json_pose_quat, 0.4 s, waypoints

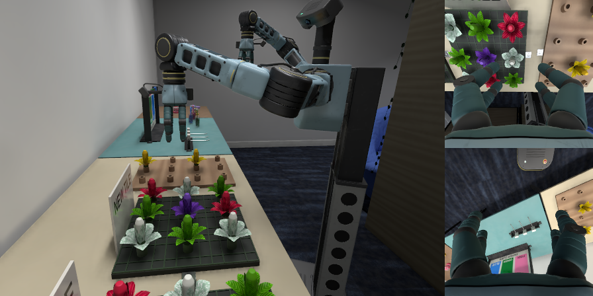R 381 -200 393, 0 0 -100, 0 100 0, 112, tips 19 -66 131, 19 66 131, -19 66 131, -19 -66 131. L 432 458 214, 0 0 -100, 42 -91 0, 59, tips 18 37 131, 19 -38 131, -19 -37 131, -19 37 131. Base. Camera 115 1070 388, 27 -91 -30, -96 -29 2
{"right": {"position": [0.381, -0.200, 0.393], "rotation": [0.000, 0.000, -1.000, 0.001], "gripper": 0.112, "thumb": [0.019, -0.066, 0.131], "index": [0.019, 0.066, 0.131], "middle": [-0.019, 0.066, 0.131], "ring": [-0.019, -0.066, 0.131]}, "left": {"position": [0.432, 0.458, 0.214], "rotation": [0.001, -0.976, -0.217, 0.002], "gripper": 0.059, "thumb": [0.018, 0.037, 0.131], "index": [0.019, -0.038, 0.131], "middle": [-0.019, -0.037, 0.131], "ring": [-0.019, 0.037, 0.131]}, "base": [0.000, 0.000, 0.000]}

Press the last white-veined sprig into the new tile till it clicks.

{"right": {"position": [0.382, -0.199, 0.392], "rotation": [0.001, 0.000, -1.000, 0.001]}, "left": {"position": [0.458, 0.470, 0.246], "rotation": [0.003, -0.976, -0.217, 0.001], "gripper": 0.060, "thumb": [0.018, 0.038, 0.131], "middle": [-0.019, -0.038, 0.131]}}
